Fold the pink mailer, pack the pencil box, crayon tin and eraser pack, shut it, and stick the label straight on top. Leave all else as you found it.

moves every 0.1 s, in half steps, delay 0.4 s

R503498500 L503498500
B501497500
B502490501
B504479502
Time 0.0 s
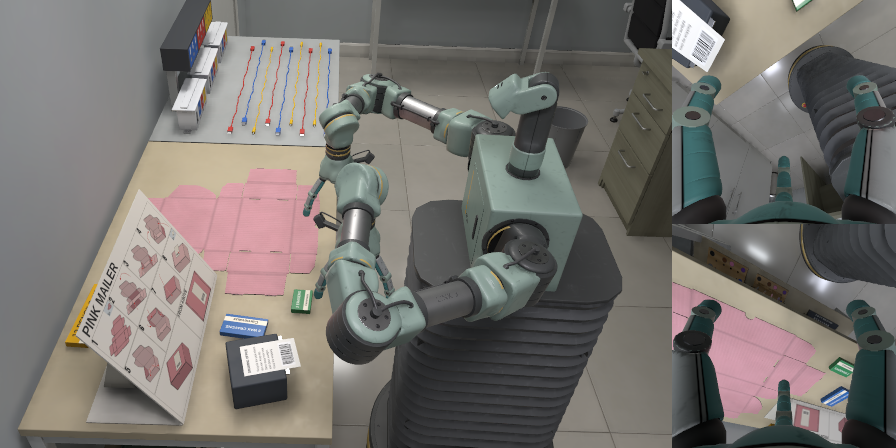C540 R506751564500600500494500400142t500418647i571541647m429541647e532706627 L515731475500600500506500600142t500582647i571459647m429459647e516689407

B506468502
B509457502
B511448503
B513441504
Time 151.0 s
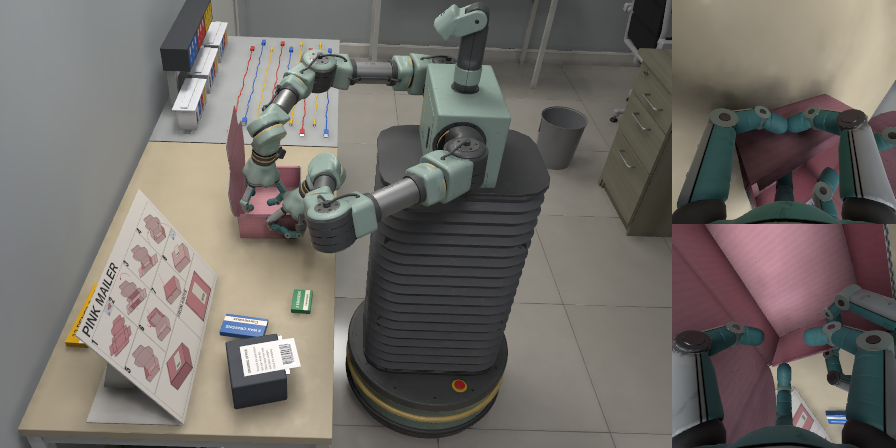C540 R455760574485598508551515415048t500468633i527516633m472516633e493694633 L469775565447585505428458444009t500512628i507500626m483492631e504711494

R498528503 L503508500e499498502
R499526502500498500500 L503510500e498496503
R502524501 L503512500t499497499i492489500m520516477e498498503
R502524501 L503514500e498500503
R503530502500500500500 Lt499497499m521515476e498500503
R502534504 L502510501t499497499m522514476
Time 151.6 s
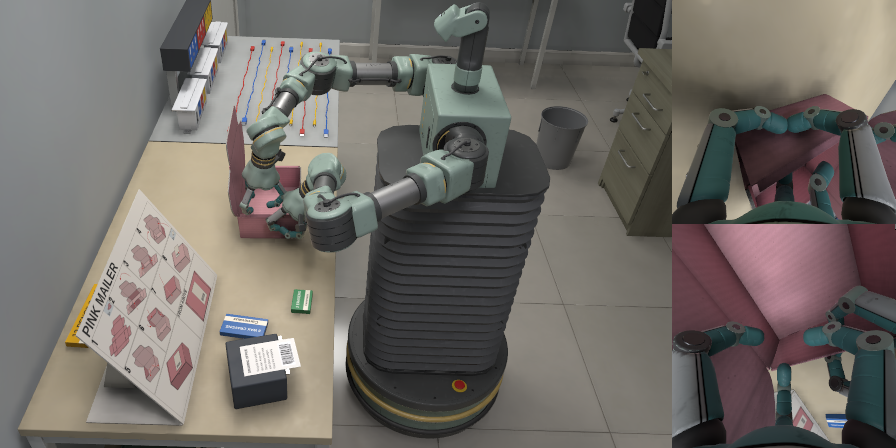C540 R454763575485598508552515416048t500468633i527516633m472516633e493696633 L469776565447584505428458444009t500512628i507499626m483492631e504710494

R504538505m498503505 L502512501m520513479e496500505
R503542507m498504507 L502514501t499497499m520512480e497498500
R504546508m497506509 L502514501t499497499e496498505
R504548508t500501499m496507510 L500514500t499497499e498500503
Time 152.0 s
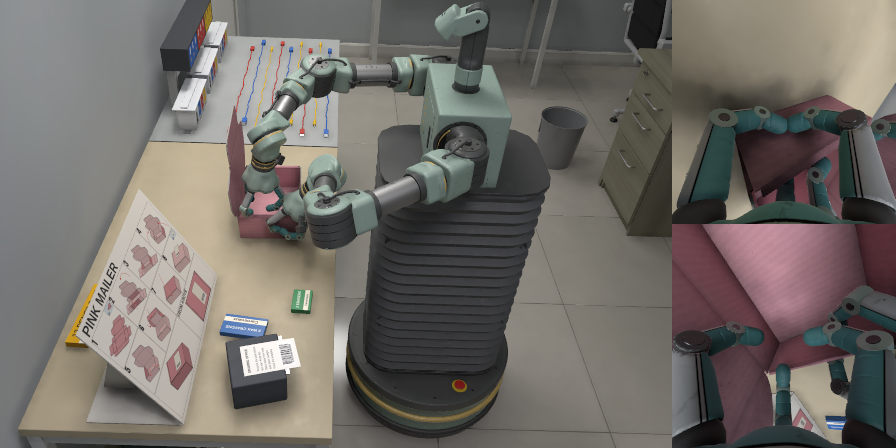C540 R454765574483598507552515416046t500468633i527516633m474513628e492698634 L469777565447584505428458445008t500512628i507499626m484495629e503709494

Rm494509512 L500512500t499497499m520512479e499504502
Rm493510513 Lt499497499e499504502
Rm491512514 Lt499497499
Rm490513515 Lt499497499
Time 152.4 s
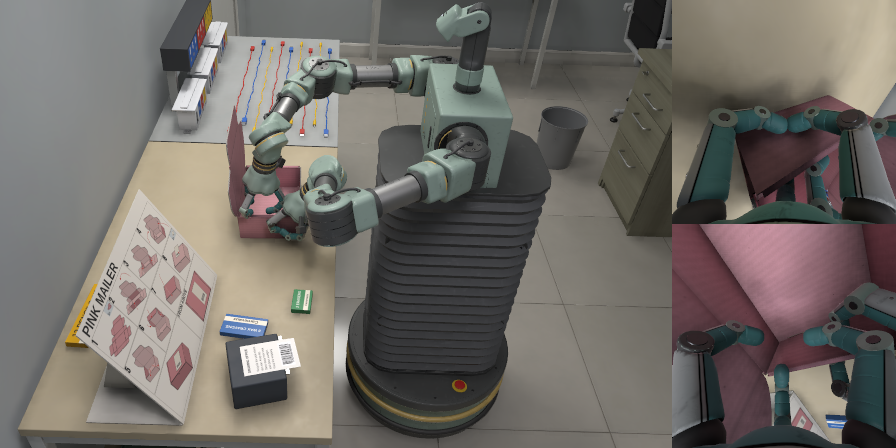C540 R454767573482598505552514416044t500468633i527516633m476511626e492699634 L469777565447584505428458445008t500512628i507499626m484495629e503708495

R505542511m490514515 Lt499497499m520512480
Rm490515514 Lt499497499
R503542510m490516514 Lt500498500i496496500m512507491
R501538508m491516513 L502506501t500500499i499500500m501500500
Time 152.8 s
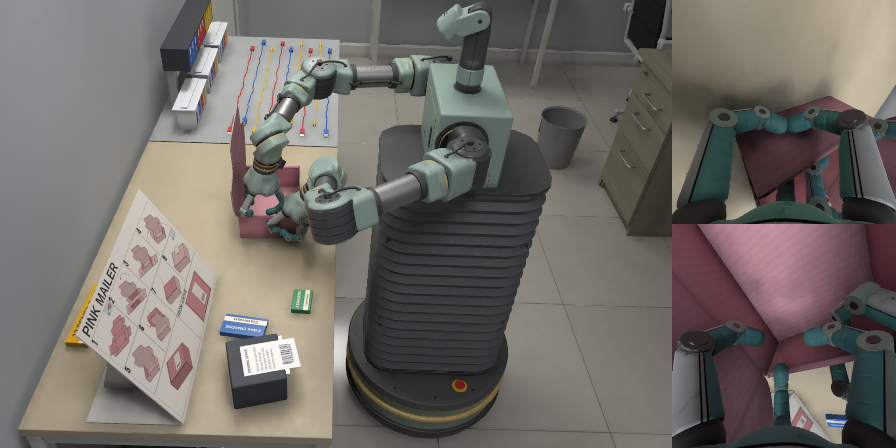C540 R454767573481598504552513416043t500469632i527516633m476510626e492700635 L469778565447584505428458445008t500512628i507499626m484495629e503707495

R501532508m491517513 Lt500502500i501499500m499499500
R503524507m491517512 L500502500t500503500i503498500m498498500
R505518506m490517512 L500498500t500504500i504497500m497498500
R506512505 L500492500t500509502i511492503m493495501
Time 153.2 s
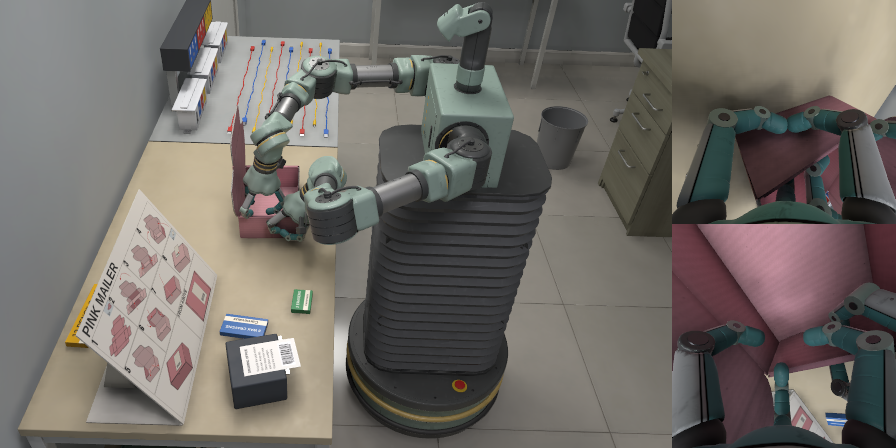C540 R454767573481598503552513416044t500469632i527516633m476511628e492700635 L469778565447584505428458445008t500512629i507499626m484495629e503707495

R508504503m489514510 Lt500515504i516489505m489491505
R508496503 L503492500t500513504i514489505m493492503
R505474506m494504502 L502490501t500511504
R505448514m503491495 L504488501t500505502i504496502
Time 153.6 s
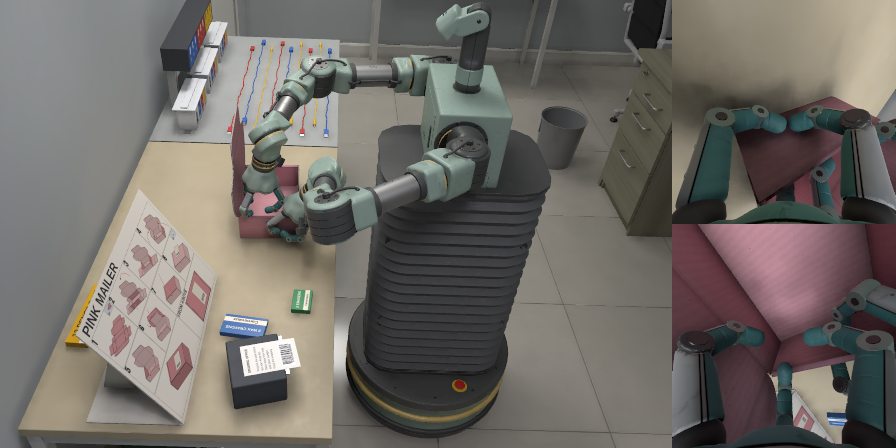C540 R453766574482598504552513415045t500469632i527516633m477516631e492699635 L469779565447585505428458444014t500515628i510498626m482494629e502708495

R513440544m506488493 L505484504t500501500i502498501
R521442590m506490494 L503482502
R532448630501496498500 L506454502t500499499
R543450652500490497500 L516410499e510436490
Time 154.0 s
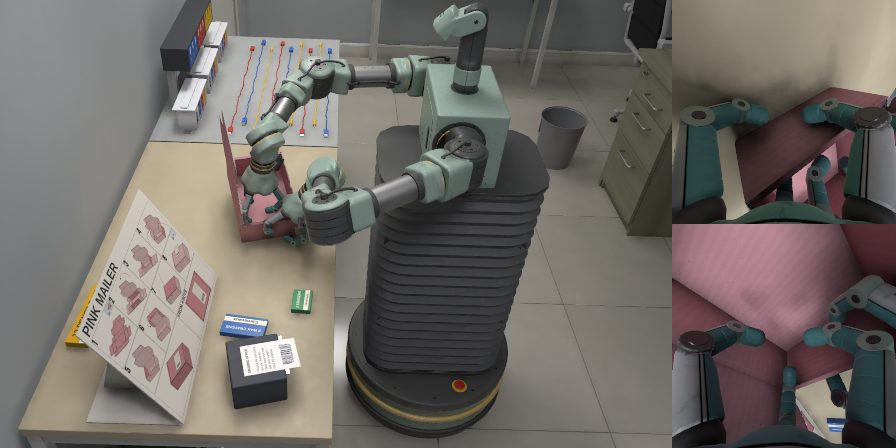C540 R453766574484598507552514416055t500469632i527516633m466529640e492697634 L468778564447585505428459444044t500531633i525487631m473486632e503707495

R556452652499476494500m501499499 L531372491497508493500m500499500
R568454648500458493500 L552358473492520480500
R581458643501438488500 L570374455485538462500
R588460638502424487500 L583398439478554445500
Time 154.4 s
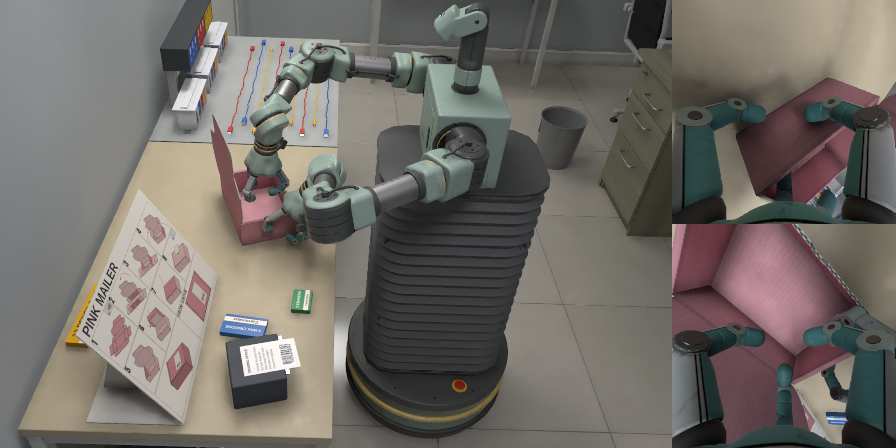C540 R456757585484598508552515416048t500469632i527516633m472517633e491690646 L469775564447585505428459444046t500532633i527485632m473485632e503705495

R595464635503414482500 L589416431475564435500
R596464634501410481500 L592426431473570428500
R594466633501410481500 L580440444479560438500
R590466627500412483500 L553462467488540459500
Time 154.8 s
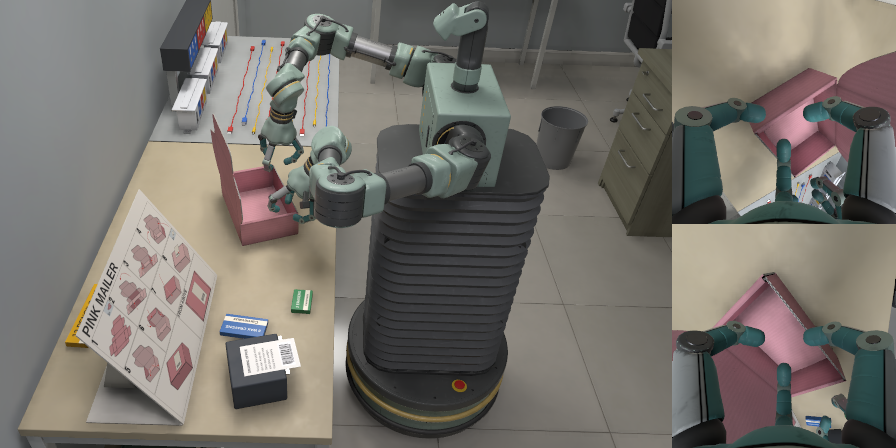C540 R467749612486599504572513432047t500469632i527516633m473516633e497682680 L477752560458591506417465456046t500532633i527485632m473484632e512686486

R577472605501428486500
R551482569501450491500
R527490534502474494500
hold
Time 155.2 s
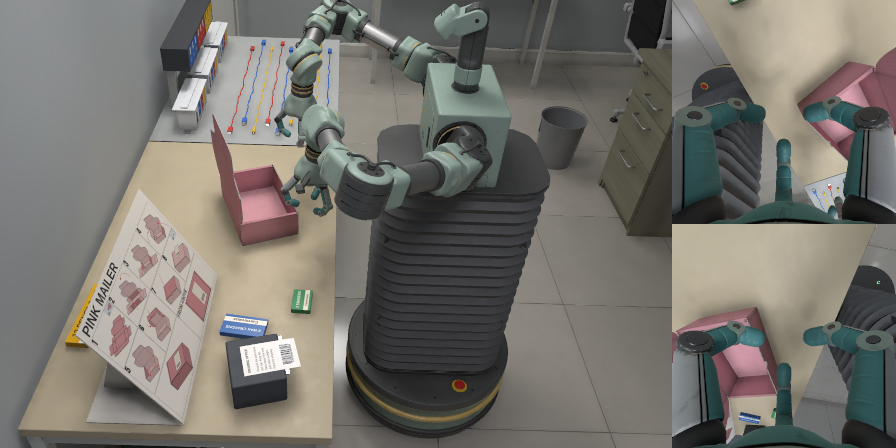C540 R481744631494600500595506469047t500469632i527516633m473516633e506678698 L491742550491600502401492489046t500532633i527485632m473484632e519678482

hold
hold
hold
hold
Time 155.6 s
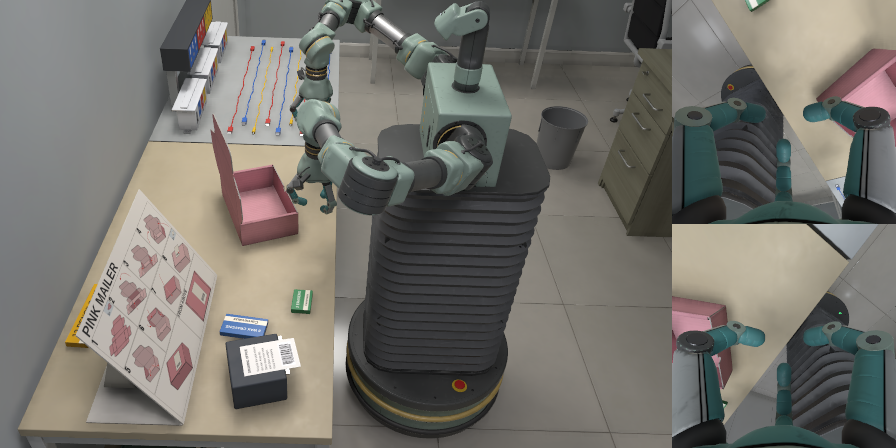C540 R491741645500600499600500502047t500469632i527516633m473516633e516676711 L494740548500600501400500497046t500532633i527485632m473484632e519677482

Lt500502501i502498502m498499502
Lt500512509i512493510m488494510
Lt500528514i527484515m473485515
Lt500538512i535480512m465480512
Lt500533505i531482504m469482504
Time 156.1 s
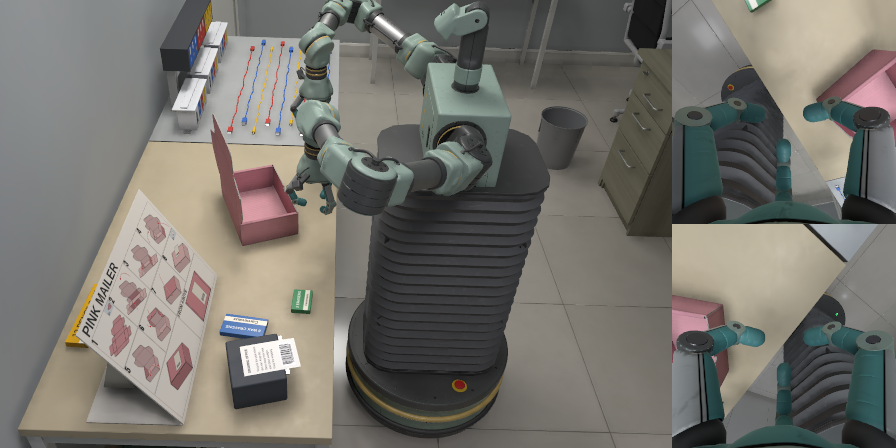C540 R491740646501600500600499504047t500469632i527516633m473516633e516676711 L494740548500600501400500497047t500532633i527485632m473484632e519677482

Lt500522500i519489499m481489499
Lt500512498
hold
hold
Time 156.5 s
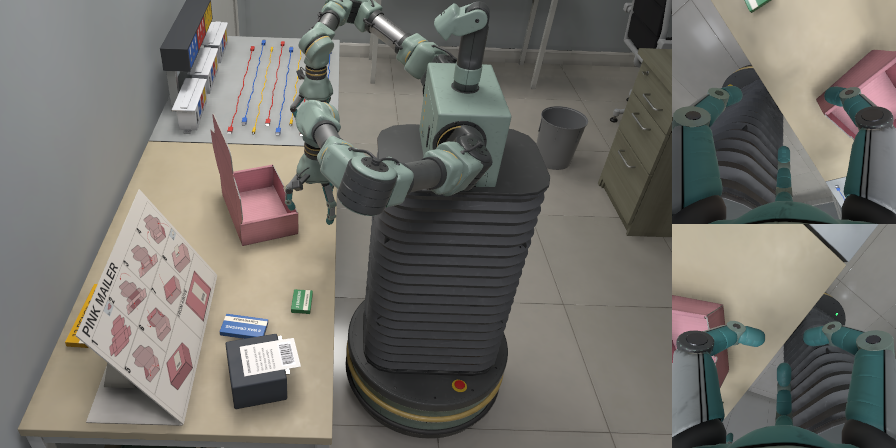C540 R491741646501600500600499503047t500469632i527516633m473516633e516676711 L494740548500600501400500497117t500565648i558467648m442467648e519677482

Rt500498502i502501501m498501502
Rt500489509i511506509m489506509
Rt500472515i527515515m473515515
Rt500462512i535520512m465520512
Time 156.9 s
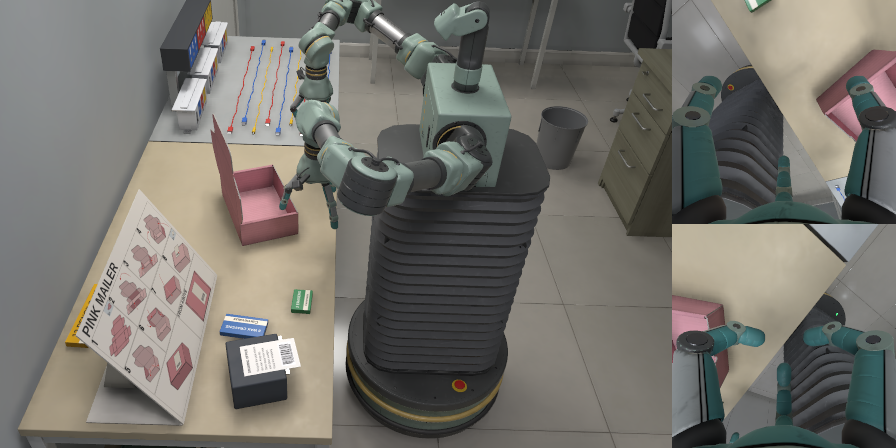C540 R491741646501600500600499503047t500469632i527516633m473516633e516676711 L494740548500600501400500497142t500582646i571459647m429459647e519677482

Rt500467505i531518504m469518504
Rt500478500i518511499m481511499
Rt500488498i508505498
Rt500494499
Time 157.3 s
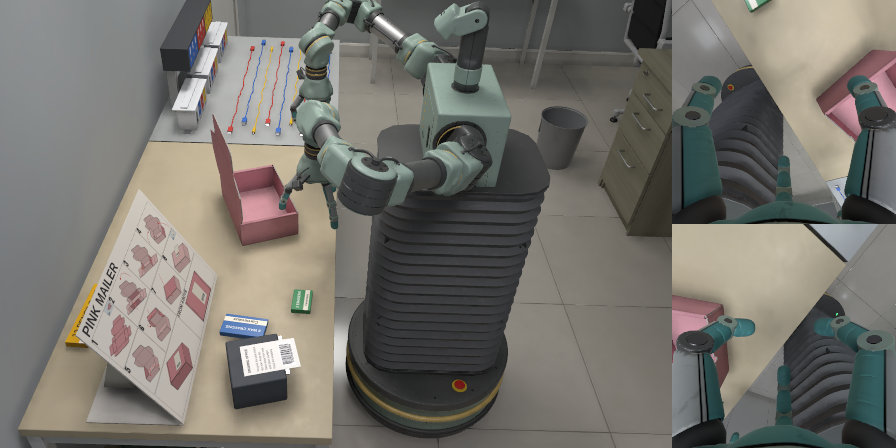C540 R491741646501600500600499503088t500449645i546526646m454526646e516676711 L494740548500600501400500497142t500582646i571459647m429459647e519677482

hold
R503494500 L503494500
R503486500e498494499 L503486500e498488503
R503472500e498480499 L502472501e498474503
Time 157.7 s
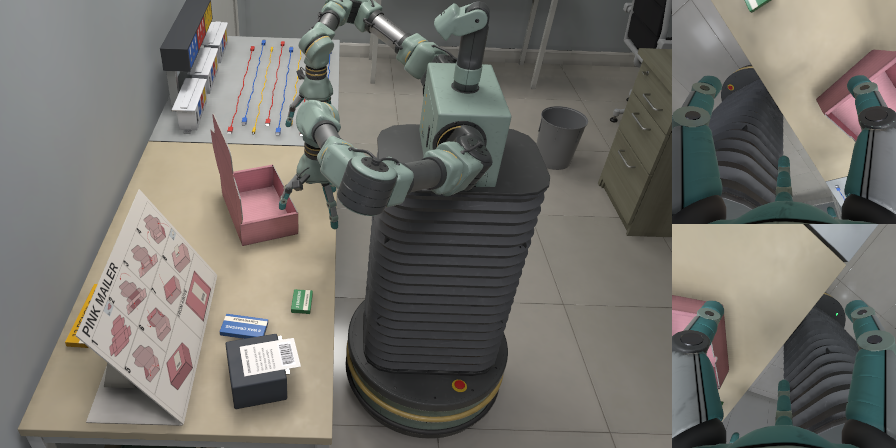C540 R491741646501600500600499503142t500420647i570540647m429541647e516676711 L494740548500600501400500497142t500582646i571459647m429459647e519677482

R503456500e498464499 L502456501e498458503
R502442501e500450500 L502442501e498448503
R502432501e501442498 L503432500e498440503
R502432501e501440498 L503432500e498440503
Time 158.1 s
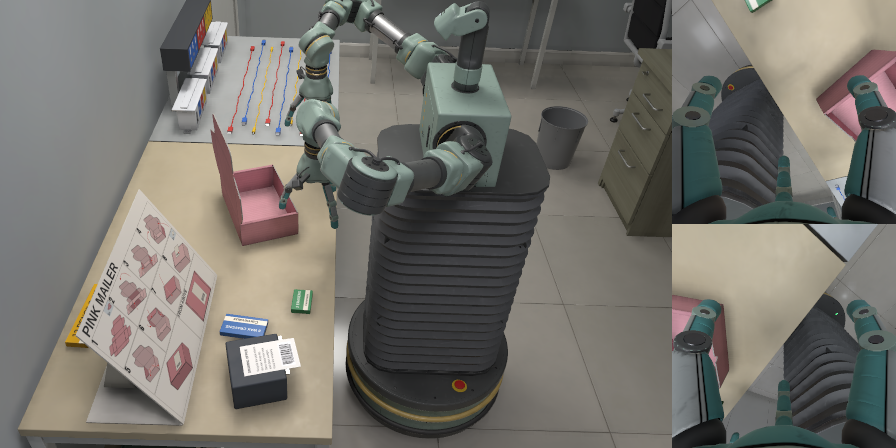C540 R491740646501600500600499503142t500418647i571541646m429541647e516676711 L494739548500600501400500497142t500582646i571459647m429459647e519676482

R503438500e498442499 L503436500e498442503
R503442500e498446499 L503442500e495444504
R503444500e497446498 L502444501e495444504
R503444500e498446499 L502444501e495446504
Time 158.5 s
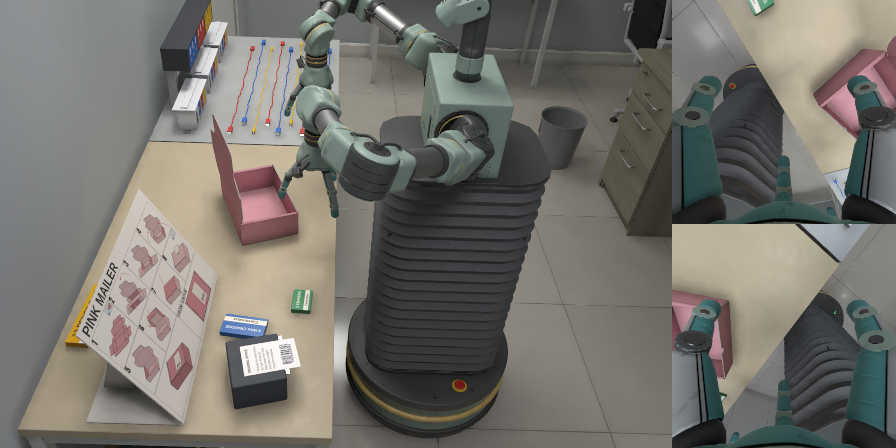C540 R491729646500600500600500503142t500418647i571541646m429541647e516666711 L494729548500600501400500497142t500582646i571459647m429459647e520666482

R503444500e498446499 L503444500e495446504
R503442500e498444499 L503442500e496446502
R503440500e498444499 L503440500e496442502
R502438501e498442499 L503438500e496442502
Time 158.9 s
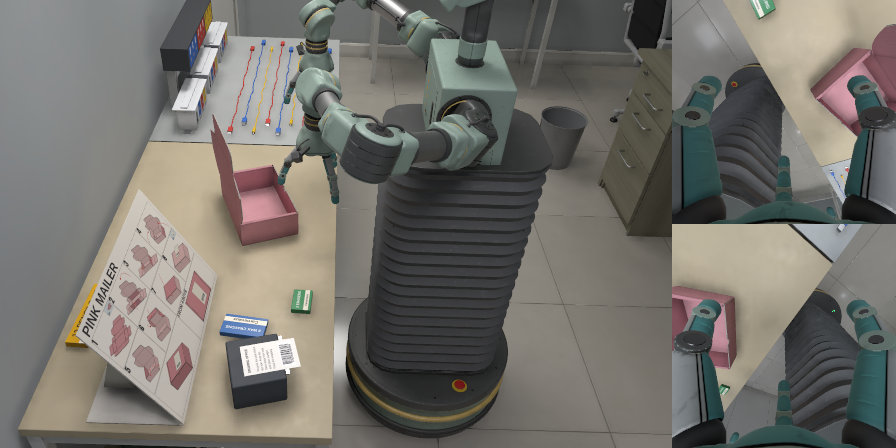C540 R491721646501600500600499503142t500418647i571541646m429541647e516659711 L494720548500600501400500497142t500582646i571459647m429459647e520659482

R502438501e498442499 L503438500e496440502
R502440501e498442499 L502440501e495442504
R503448500e496448499 L502448501e495446504
R503462500e496460499 L503462502e493458503
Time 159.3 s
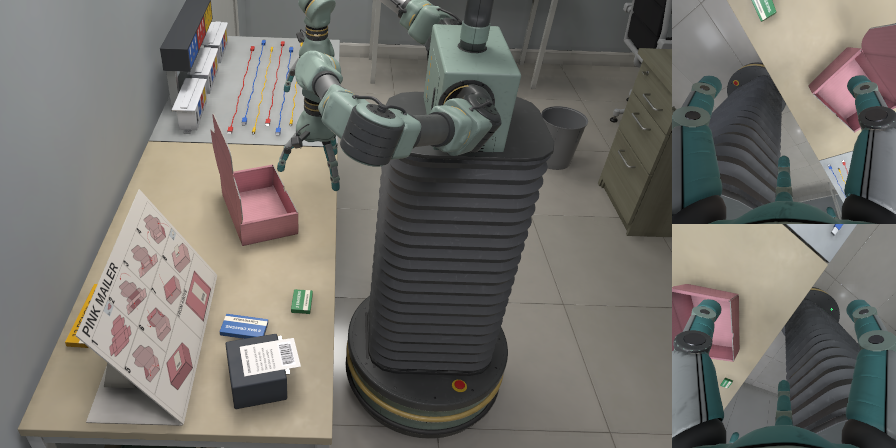C540 R491711646500600500600500503142t500418647i571541646m429541647e516649711 L494711548500600501400500497142t500582646i571459647m429459647e520649482

R503478500e496476499 L504478501
hold
hold
hold
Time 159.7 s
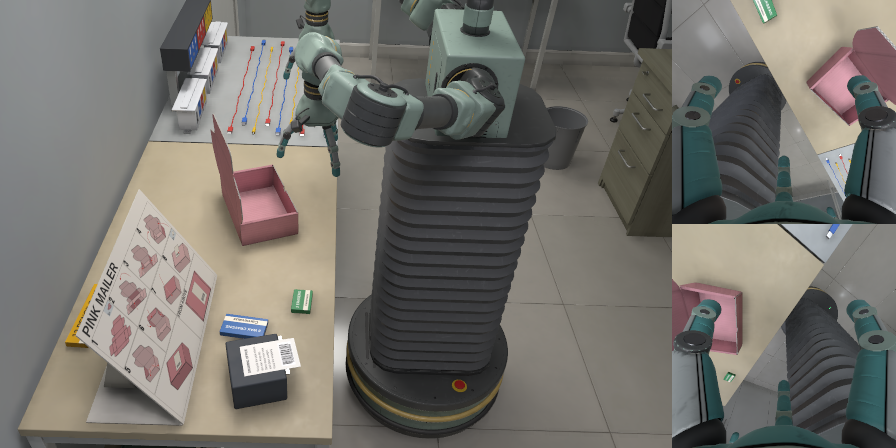C540 R491701646500600500600500503142t500418647i571541646m429541647e516638711 L494701548500600500400500497142t500582646i571459647m429459647e520638482

hold
hold
hold
B500500502
